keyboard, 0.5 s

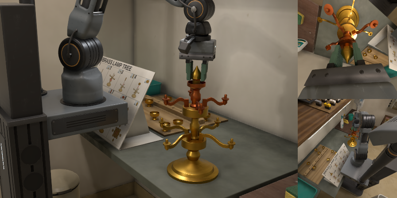R 139 228 1036, 0 100 0, -96 0 30, 29. Base. Camera 533, 0 28 96, 100 -1 0

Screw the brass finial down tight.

> d1 s1 e63 x29
